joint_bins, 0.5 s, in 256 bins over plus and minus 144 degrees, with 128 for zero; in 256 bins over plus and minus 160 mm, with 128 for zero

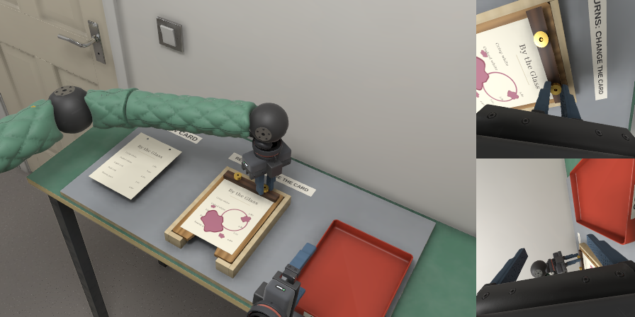R joints 78 75 -79 129 14 -36 -15, 770 -305 181, 93 34 -16, -15 -5 -99, 110. L joints 87 18 -80 75 85 -98 -41, 914 -17 77, 0 0 -100, 99 -13 0, 19. Torso joints 572. Base. Camera 331 -679 1026, 43 57 -69, 80 -60 0

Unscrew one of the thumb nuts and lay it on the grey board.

128 128 128 128 128 128 128 255 127 128 130 128 127 127 181 1 129 128 128 128
